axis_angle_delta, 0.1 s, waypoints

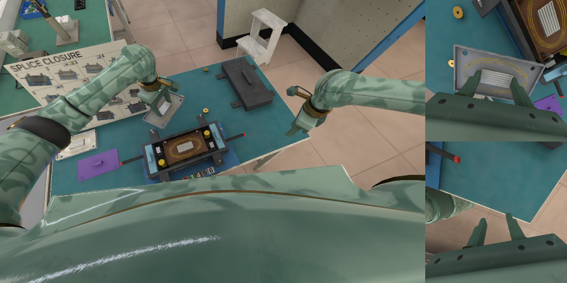R 332 -334 143, 1 1 -100, 77 -64 0, 42. L 489 156 137, 1 -1 -100, -85 53 -1, 63. Base. Camera 104 -6 615, 40 -4 -92, -10 -99 0

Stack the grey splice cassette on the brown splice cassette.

right position: 0.0 0.0 -0.1; rotation: 0.30 -0.24 0.92 0.2
left position: -2.6 -1.1 0.1; rotation: 0.00 0.03 1.00 24.2; gripper: 5.3
base: 0.0 0.0 -0.1
